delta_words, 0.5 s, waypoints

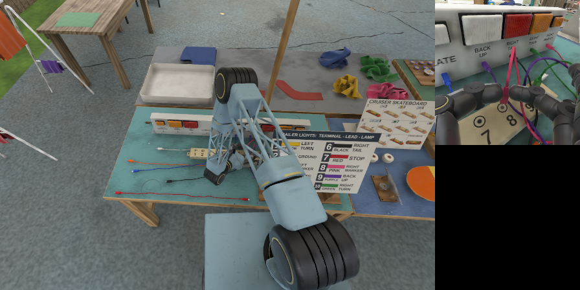R 167 982 621, 65 29 70, 75 -8 -66, 6, tips 0 -18 157, 30 95 176, 0 11 160, -30 99 175. Base. Head -2 57. Camera 1909, 0 83 55, 100 0 0

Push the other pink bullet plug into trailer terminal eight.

R down 5 close 6t500504498i500499500m500493496r500500500 E500500
